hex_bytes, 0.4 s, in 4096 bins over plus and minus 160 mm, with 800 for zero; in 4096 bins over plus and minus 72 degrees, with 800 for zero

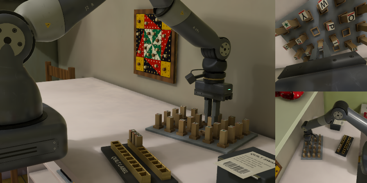R 233 306 992, -1 100 0, -64 0 77, 15. Base. Camera 351, 0 21 98, 100 -1 0

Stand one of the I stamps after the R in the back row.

7FA80277D8057FC72DFFF800800800
